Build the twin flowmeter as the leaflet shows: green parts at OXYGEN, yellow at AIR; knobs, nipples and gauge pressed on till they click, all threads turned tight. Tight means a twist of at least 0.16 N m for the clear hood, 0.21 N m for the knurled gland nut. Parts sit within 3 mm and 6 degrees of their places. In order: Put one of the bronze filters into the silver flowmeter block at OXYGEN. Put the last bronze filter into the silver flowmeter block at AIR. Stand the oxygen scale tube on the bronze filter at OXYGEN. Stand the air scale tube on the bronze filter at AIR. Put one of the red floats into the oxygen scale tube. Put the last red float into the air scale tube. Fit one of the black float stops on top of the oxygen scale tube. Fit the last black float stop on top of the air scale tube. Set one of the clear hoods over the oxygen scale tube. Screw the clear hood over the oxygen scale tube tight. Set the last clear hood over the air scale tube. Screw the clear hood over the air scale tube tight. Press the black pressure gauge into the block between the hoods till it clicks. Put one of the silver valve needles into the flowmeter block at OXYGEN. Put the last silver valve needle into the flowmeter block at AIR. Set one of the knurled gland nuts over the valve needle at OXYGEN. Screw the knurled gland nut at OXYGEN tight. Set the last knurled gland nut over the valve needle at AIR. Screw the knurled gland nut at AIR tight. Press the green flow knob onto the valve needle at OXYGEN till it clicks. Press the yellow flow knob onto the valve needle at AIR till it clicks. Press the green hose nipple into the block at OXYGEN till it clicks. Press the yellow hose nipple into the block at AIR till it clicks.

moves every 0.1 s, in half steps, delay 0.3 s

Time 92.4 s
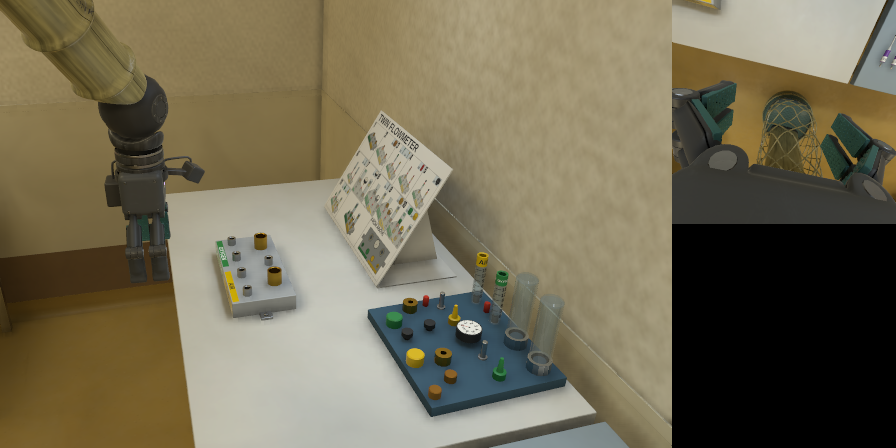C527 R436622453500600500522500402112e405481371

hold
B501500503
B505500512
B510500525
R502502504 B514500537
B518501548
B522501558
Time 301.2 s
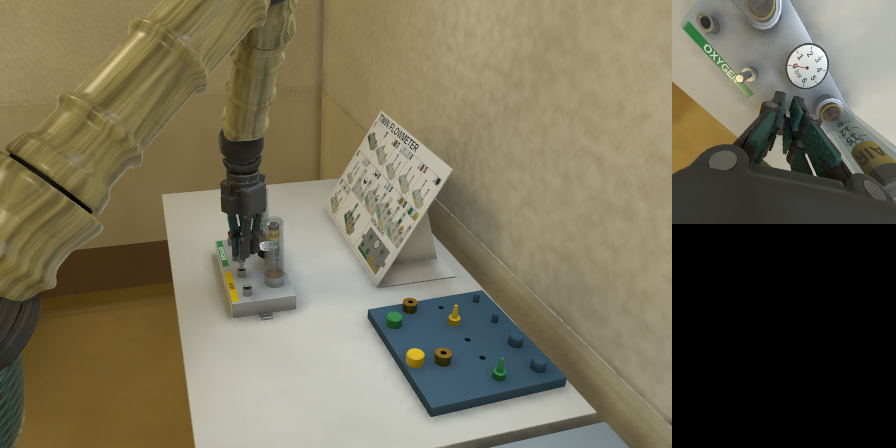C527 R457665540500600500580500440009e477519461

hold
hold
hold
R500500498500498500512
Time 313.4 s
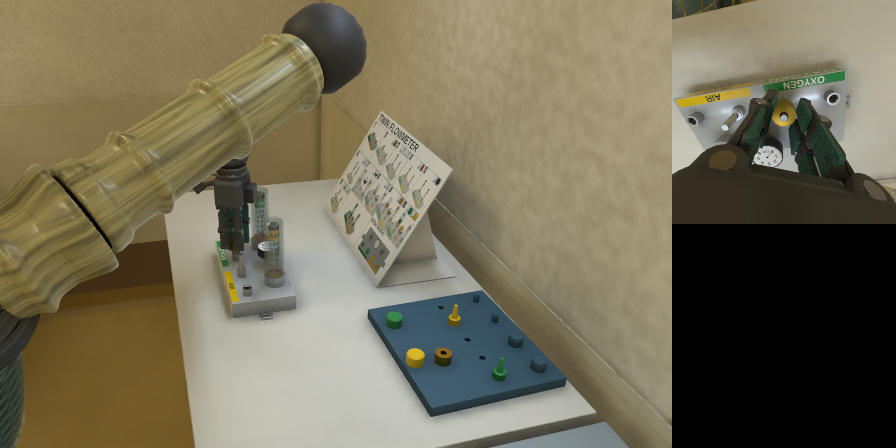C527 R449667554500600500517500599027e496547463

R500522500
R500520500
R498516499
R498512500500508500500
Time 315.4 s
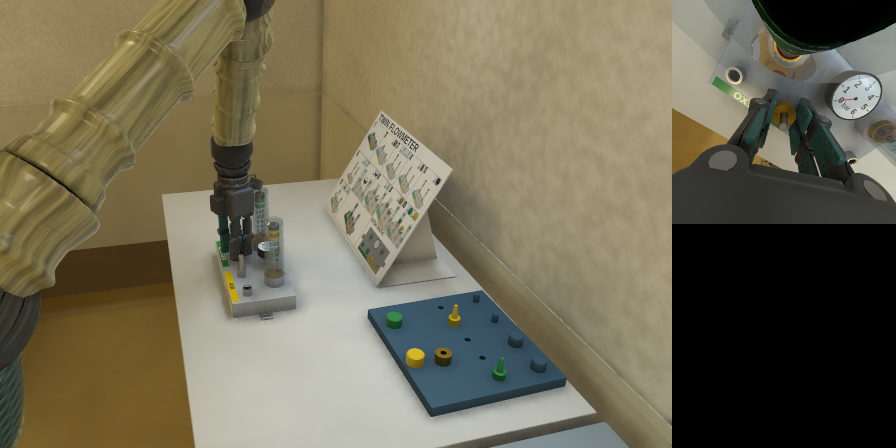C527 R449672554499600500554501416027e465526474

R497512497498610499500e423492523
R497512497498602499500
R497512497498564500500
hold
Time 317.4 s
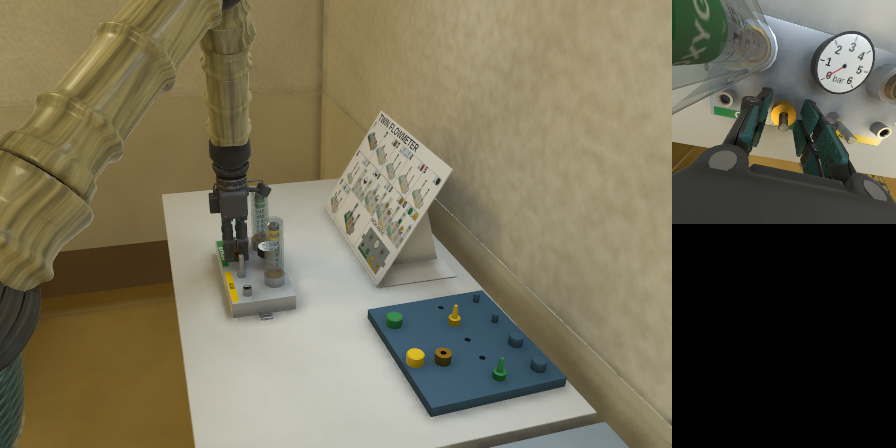C527 R449673554500600500532500405039e460524476

R498498500500402500500
R500500500500402500500e554536484
R498498500500402500500
R500498500500402500500e549536483
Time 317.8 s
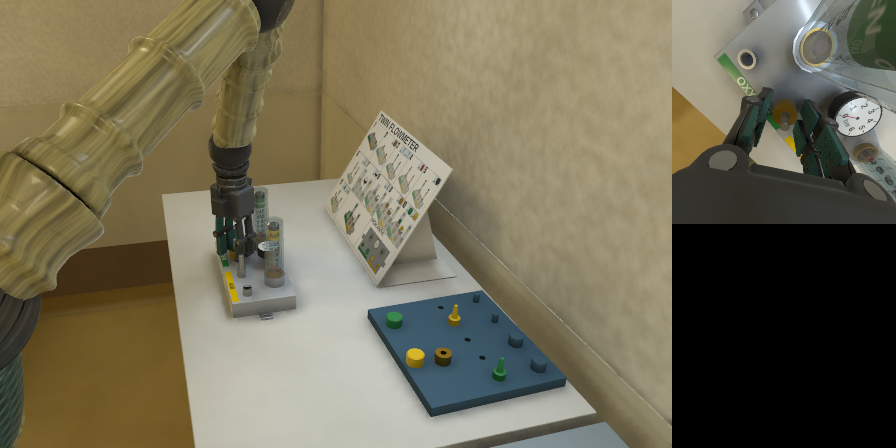C527 R449672554500600500588500453039e474530472

R498498500500402500500
R500500500500402500500e544538485
R500500500500402500500
R500498500500400502500
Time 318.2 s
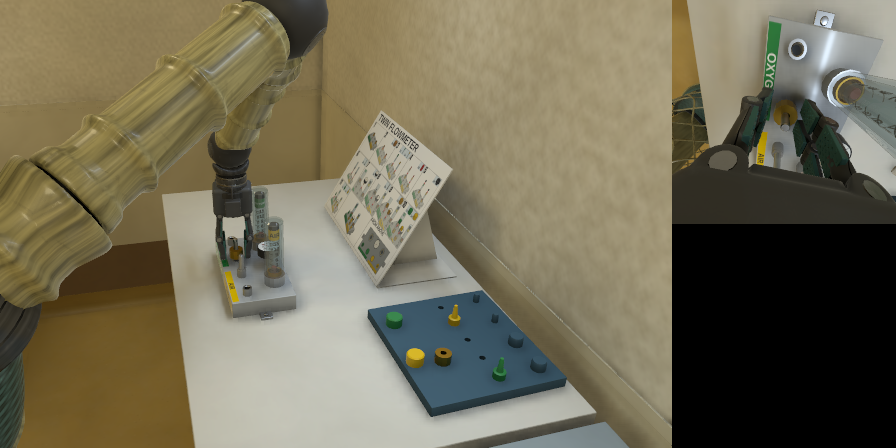C527 R449672554500600500597500526039e485538469

R498498500500400500500e534534487
R498498500502410500500
R500500500500444500500
R500500500500480500500
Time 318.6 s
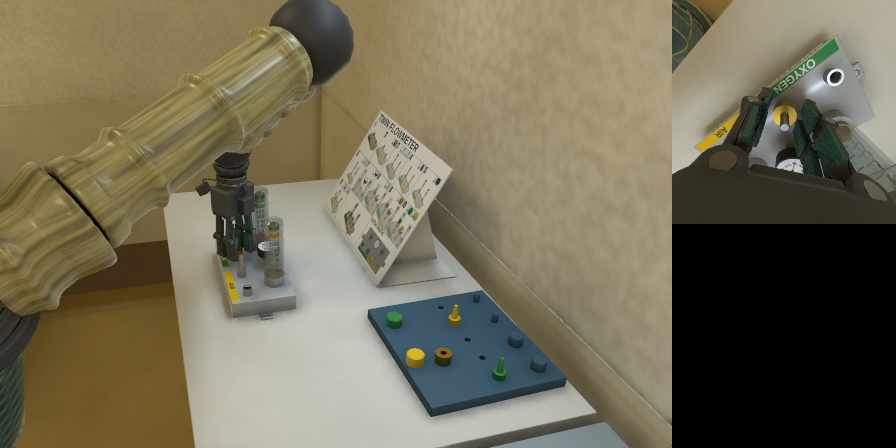C527 R449672554500600500553500585039e493546466

hold
R498500500500500500483
R500500500
hold
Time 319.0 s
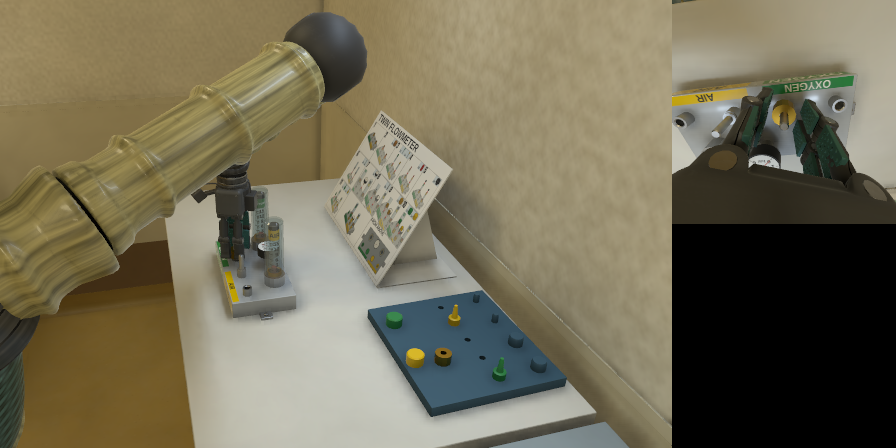C527 R449672554500600500511500599039e497550464

hold
R500500500500508500500
R500500500500542500493e492490502
R498500499500578500504
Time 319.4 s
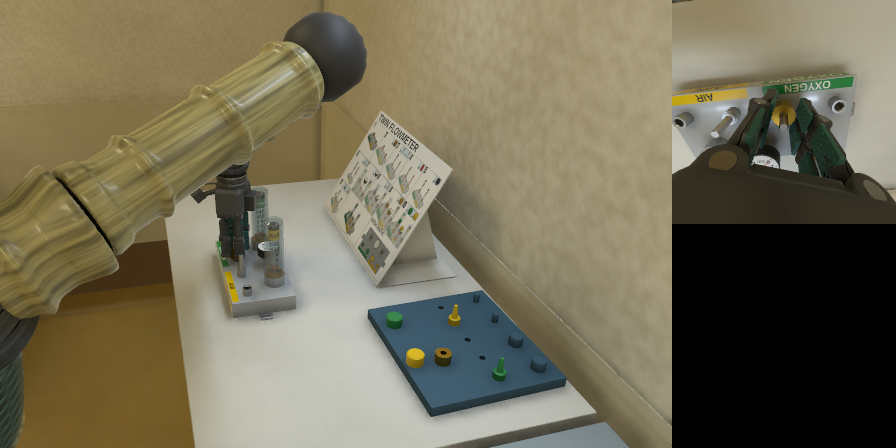C527 R449672554500600500511500599027e497550464

R498500499500596500500e470468512
R498500499500600500500
R498502499500600500500e466468513
R498502499498598500500
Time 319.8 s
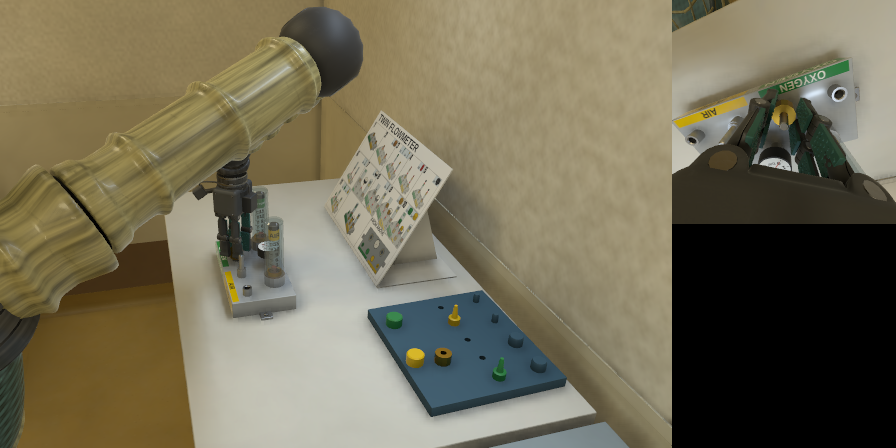C527 R449672554500600500541500591027e495547465

R498502499498598500500
R497502497500600500500e452462516
R497502497500598500500
R497502497498598500500
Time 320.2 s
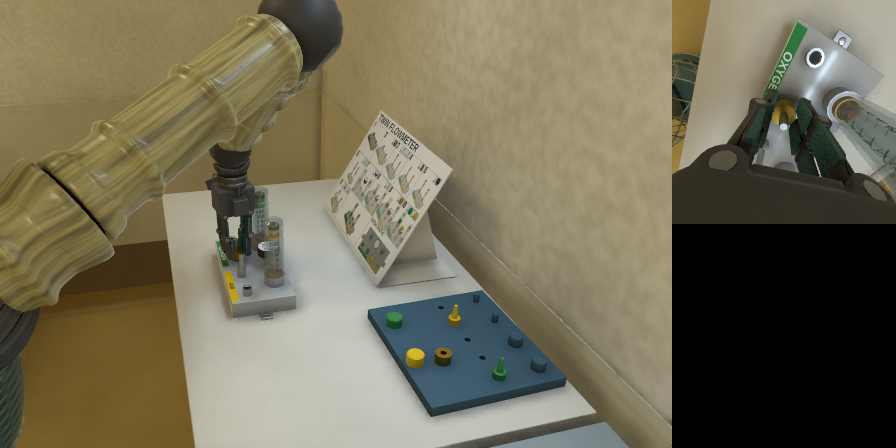C527 R449672554500600500592500539027e487540468

R497502497498600500500e443468518
R495502497498600499500
R495502497498598499500e438472518
R495502497498600500500
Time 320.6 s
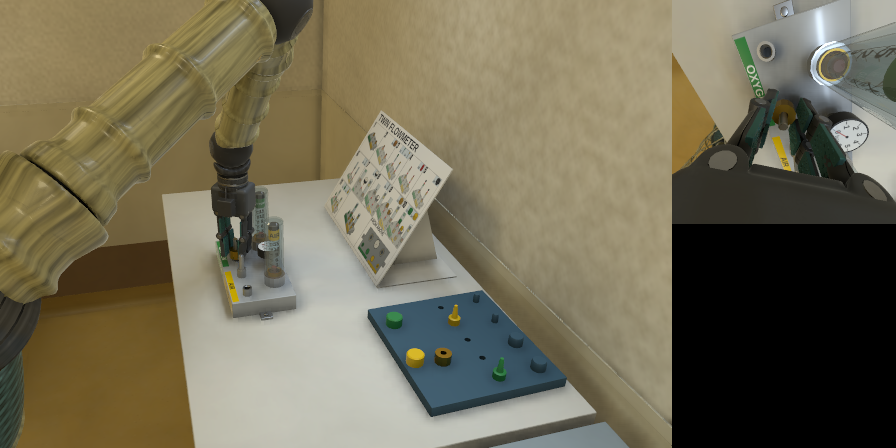C527 R449672554500600501594501465027e477531471

R497502497498600500500
R497504497498598500500
R497504497498598499500e433482519
R497504497498600499500
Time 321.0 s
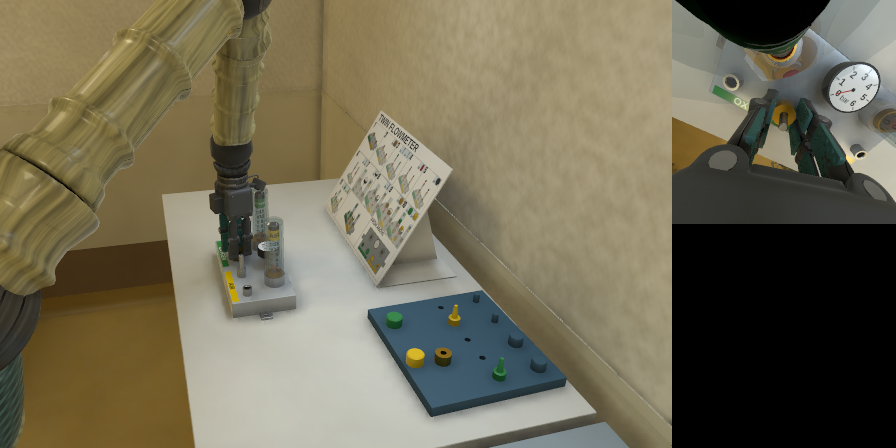C527 R449672554500600500544501410027e464525475

R497504497498600499500
R497504497498592499500e436494516
R497504497498556499500
R497504497498520500500
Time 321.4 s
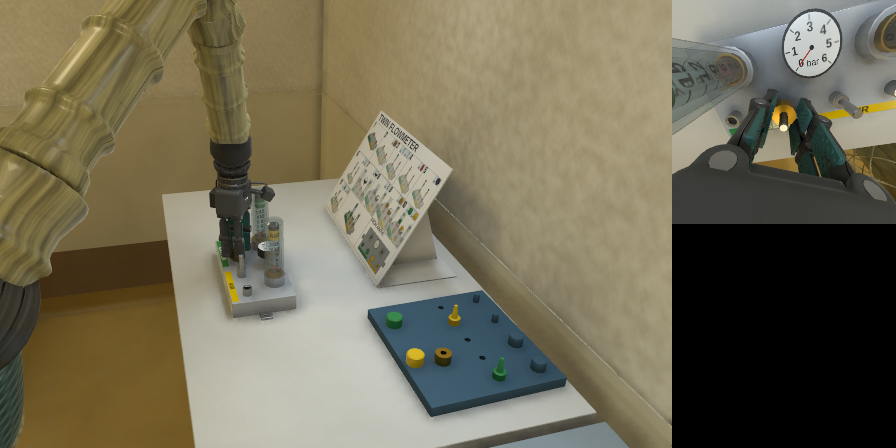C527 R449672554499600501471500404027e450521478

hold
hold
R497504497498498500512
hold
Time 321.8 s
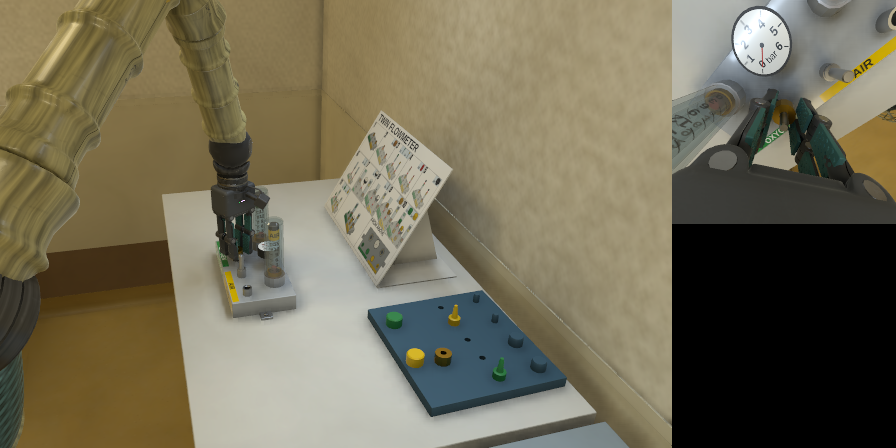C527 R449672554500600500432500427027e442519480

hold
hold
R500498500500478500500
R500498500500438500500
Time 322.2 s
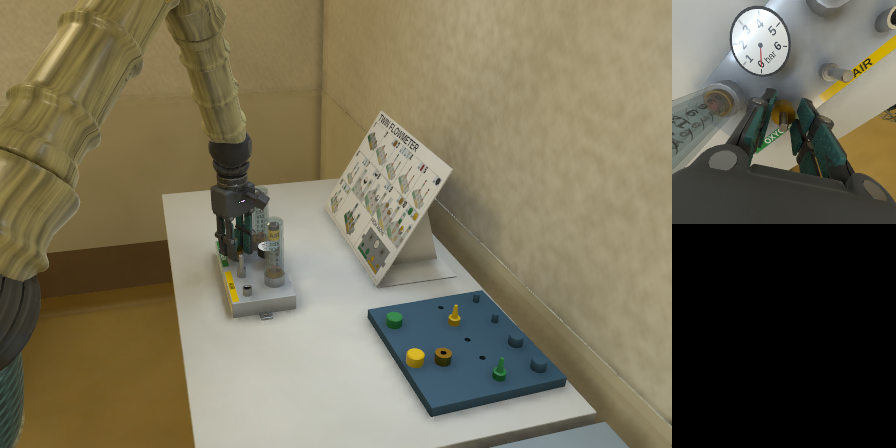C527 R449672554500600500432500426038e442520481

R500500500500410500500
R500500500500402502500e570514484
R500500500500402502500
R500500500500402500500e568520483
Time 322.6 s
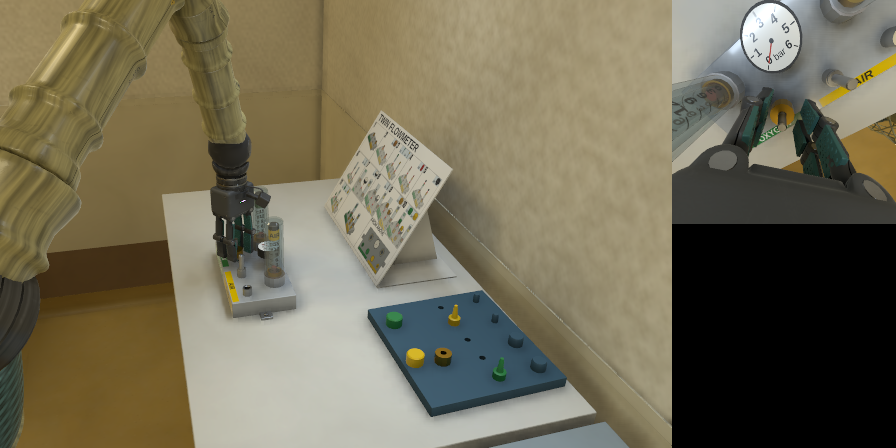C527 R449672554500600500450500413039e445520480

R499498502500402500500
R498500500500402500500
R500500500500402500500e564528482
R498500500500402500500
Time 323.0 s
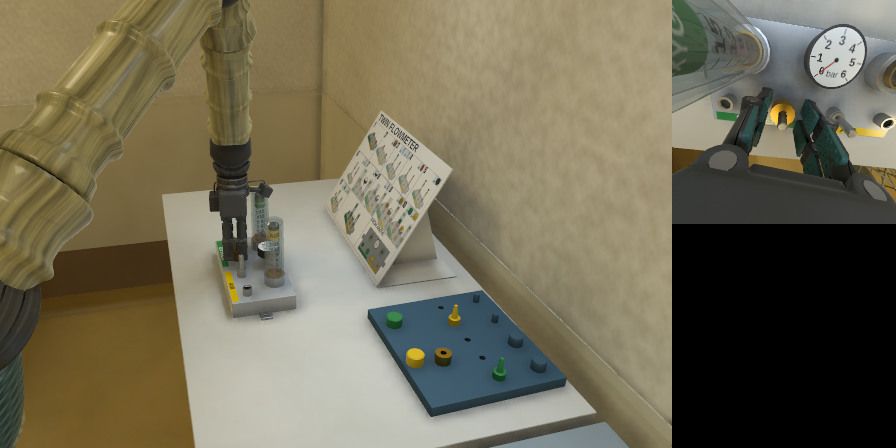C527 R449672554500600500523500403039e460524476

R500498502500402502500
R498500500500402500500e558536483
R500500500502402500500
R500500500500402500500
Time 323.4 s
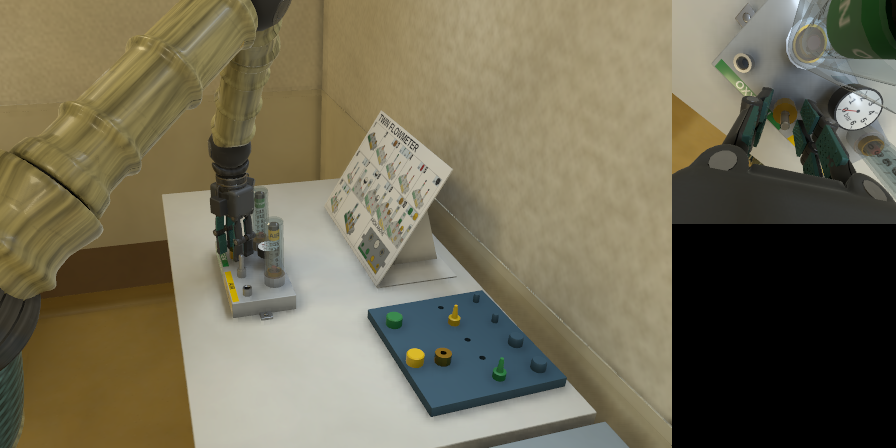C527 R449672554500600500583499445039e473530472

R498500500500402500500e546538486
R498500500500402500500
R500500500500402500500e540536486
R500500500500402500500
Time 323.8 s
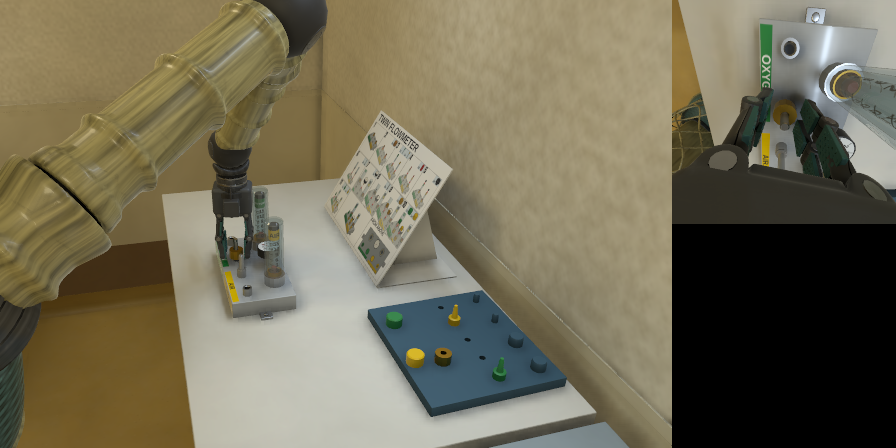C527 R449672554500600500599500517039e484537469

R500500500500402500500e532536490
R498500500500402500500
R500500500500424500500e521526493
R500500500500464500500
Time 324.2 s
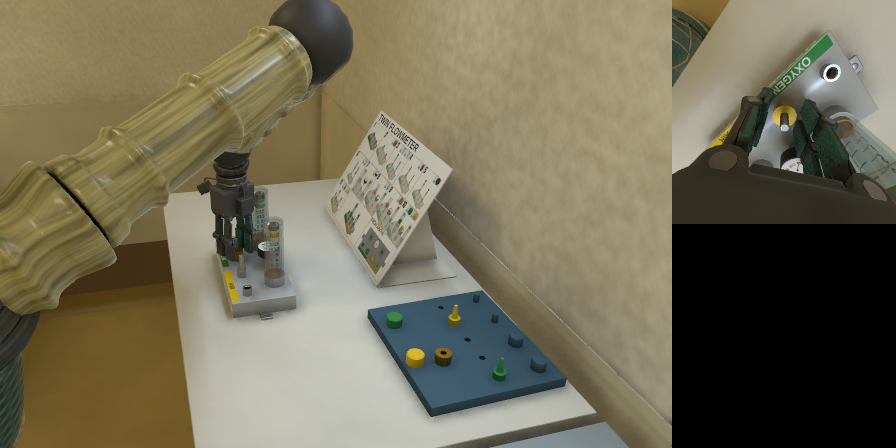C527 R449672554500600500561500580039e493545466

hold
hold
R498500500500500500483
hold
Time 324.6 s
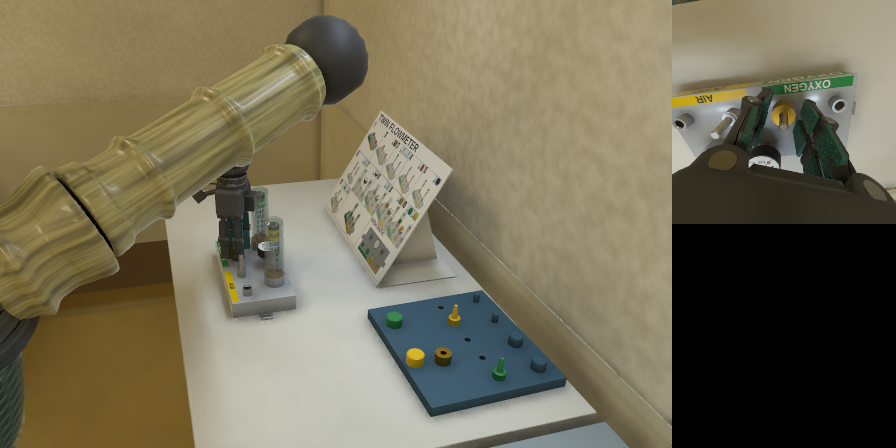C527 R449672554500600500512500599039e497551464

hold
hold
hold
R500500500500500500493
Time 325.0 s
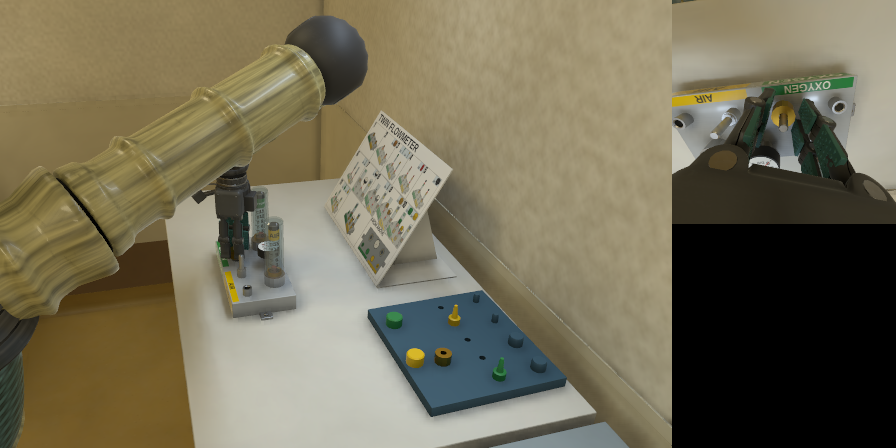C527 R449672554500600500511500599028e497551465

R500500500500522500504
R500500500500562500500e484478504
R498500499500590500500e477472508
R498500499500598500500
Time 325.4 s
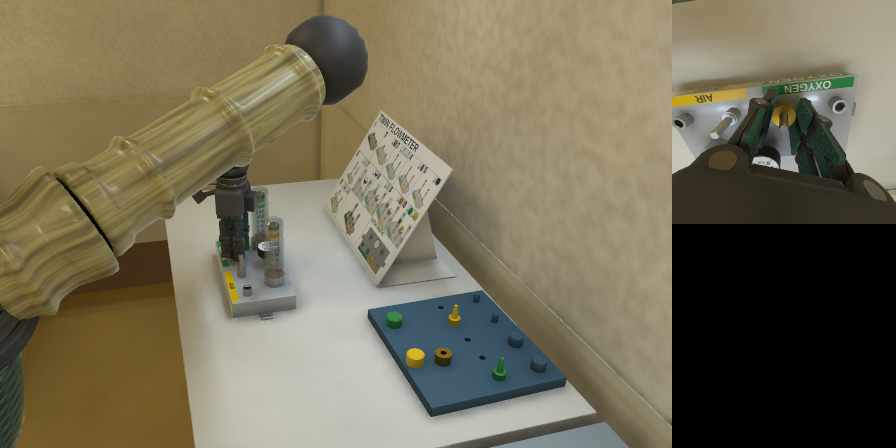C527 R449672554500600500511500599027e497551464

R498500499500598500500e466466513
R498500499500598500500
R498500499500598500500e460464514
R497500497498598500500
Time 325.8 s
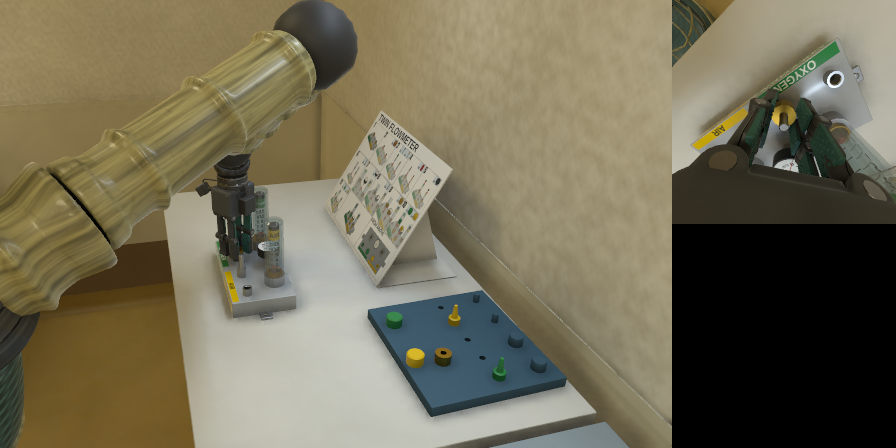C527 R449672554500600500565500576027e493545466

R497500497498598500500e452466516
R497502497498600500500
R497502497498600500500e447468518
R495502497498598499500e447470518
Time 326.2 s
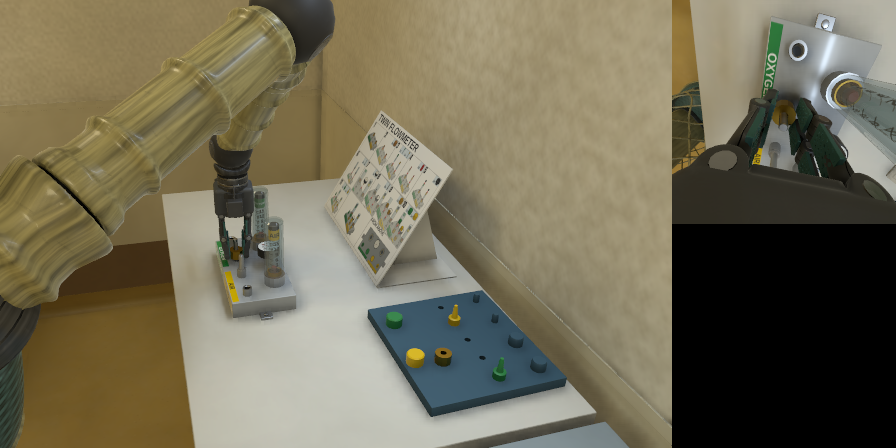C527 R449672554500600501599500511027e484537469

R495502497498598499500
R495502497498600500500
R495502497498598500500e436474518
R497502497498598499500
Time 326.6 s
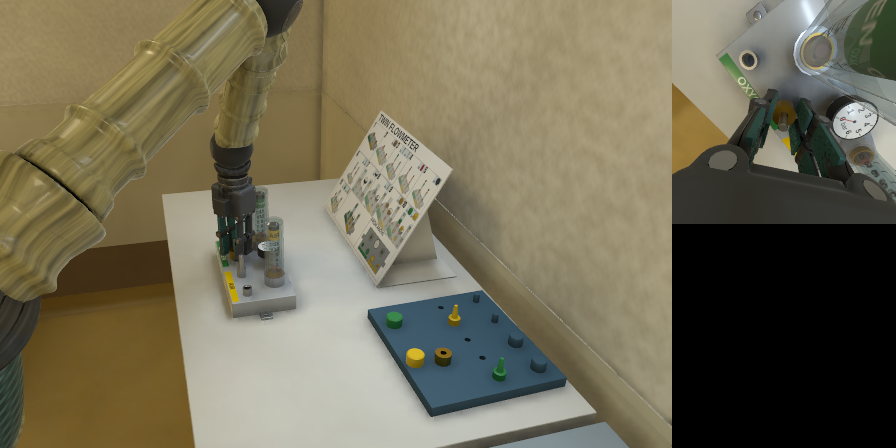C527 R449672554500600500580501440027e474530472

R497502497498598499500e432478517
R497502497498598499500
R497502497498598500500
R497502497498600500500e432488517
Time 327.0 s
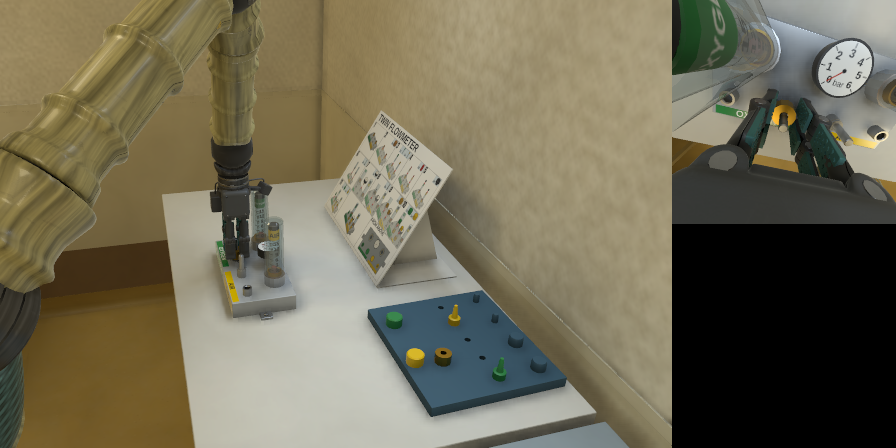C527 R449672554499600501517501401027e460524476

R497502497498576499500
R497502497498536499500
hold
hold
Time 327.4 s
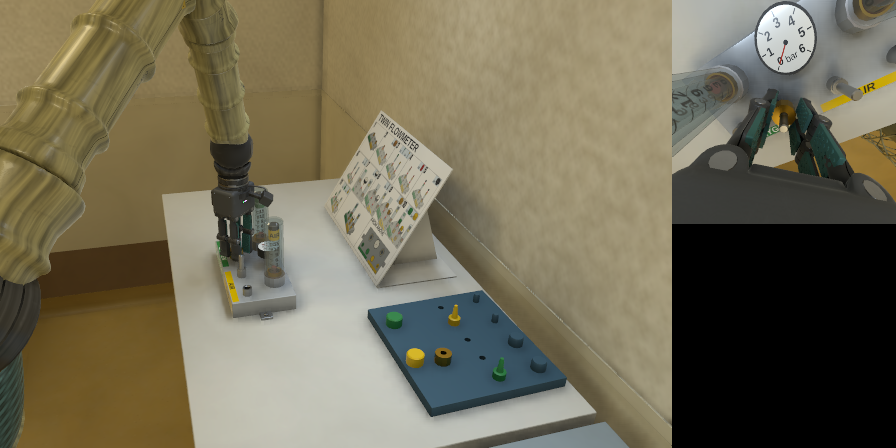C527 R449672554499600501445500416027e446520479

R497502497498500500512
hold
hold
R500500500500498500500
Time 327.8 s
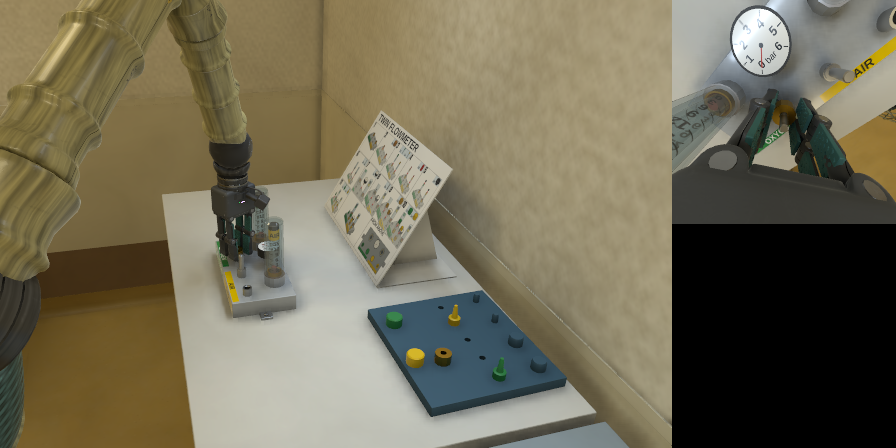C527 R449672554500600501432500427027e442520480

R500500500500492500500
R498500500500458500500e532506494
R498500500500420500500
R502500500500404500500
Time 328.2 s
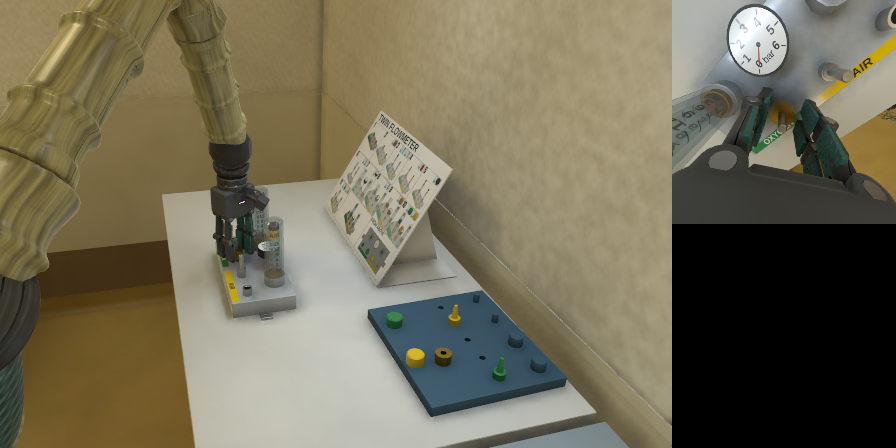C527 R449672554500600500432500427039e442520481

R502500500500402500500e570516482
R498500500500402500500
R498498500500402500500
R498498500500402500500e566526483
